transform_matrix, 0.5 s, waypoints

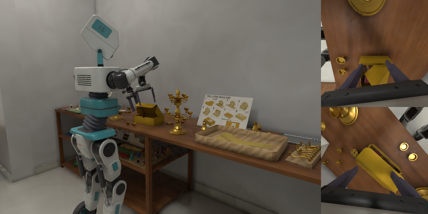R 534 -20 199, 25 -8 -96, -58 78 -22, 125. L 541 137 119, 14 -28 -95, 96 28 6, 85. Base. Camera -832 -1287 483, 76 62 -17, 63 -78 0
right matrix: -0.774 -0.582 0.251 0.534 -0.615 0.784 -0.080 -0.020 -0.150 -0.216 -0.965 0.199; gripper: 0.125
left matrix: -0.250 0.959 0.137 0.541 0.919 0.279 -0.279 0.137 -0.306 0.057 -0.950 0.119; gripper: 0.085
base: 0.000 0.000 0.000

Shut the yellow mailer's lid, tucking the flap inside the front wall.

right matrix: -0.776 -0.576 0.256 0.536 -0.611 0.787 -0.086 -0.021 -0.152 -0.224 -0.963 0.198
left matrix: -0.122 0.992 0.030 0.548 0.963 0.125 -0.237 0.120 -0.239 0.000 -0.971 0.075
